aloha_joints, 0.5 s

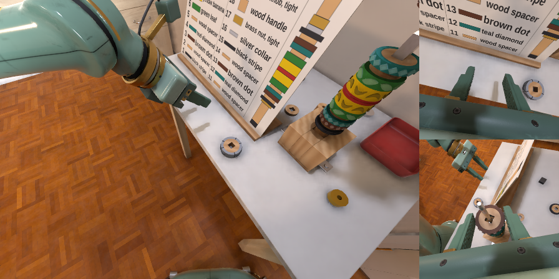R joints 137 77 -57 122 -81 100 -35, 478 -237 982, 31 63 -71, 90 -44 0, 48. L joints 122 38 -83 123 95 -71 -127, 580 11 783, 35 -55 -76, -84 -54 0, 48. Torso joints 25. Base. Camera 306 -3 1030, 53 -2 -85, -5 -100 0
[2.122, 0.657, -1.456, 2.153, 1.652, -1.242, -2.219, 0.44, 2.391, 1.348, -1.003, 2.124, -1.420, 1.740, -0.616, 0.44, 0.025, 0.000, 0.000, 0.000]

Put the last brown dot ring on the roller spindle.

[2.122, 0.657, -1.456, 2.153, 1.652, -1.242, -2.218, 0.44, 2.292, 1.438, -1.022, 2.226, -1.392, 1.611, -0.619, 0.35, 0.025, 0.000, 0.000, 0.000]
